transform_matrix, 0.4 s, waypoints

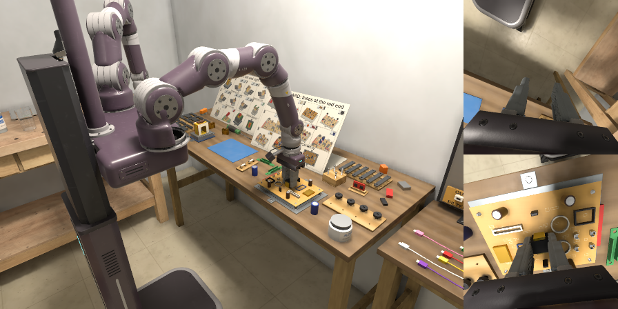R 500 -242 44, 0 -1 -100, 0 100 -1, 27. L 243 417 160, 0 0 -100, -29 96 0, 40. Base. Camera -227 -893 678, 52 72 -47, 80 -60 -5
right matrix: -1.000 0.005 0.004 0.500 0.005 1.000 -0.008 -0.242 -0.004 -0.008 -1.000 0.044; gripper: 0.027
left matrix: -0.957 -0.291 -0.005 0.243 -0.291 0.957 0.002 0.417 0.004 0.003 -1.000 0.160; gripper: 0.040
base: 0.000 0.000 0.000

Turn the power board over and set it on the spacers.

right matrix: -1.000 0.008 0.003 0.500 0.008 1.000 0.005 -0.242 -0.003 0.005 -1.000 0.035; gripper: 0.000
left matrix: -0.959 -0.283 0.003 0.243 -0.283 0.959 0.002 0.417 -0.003 0.002 -1.000 0.160
base: -0.001 0.001 0.000
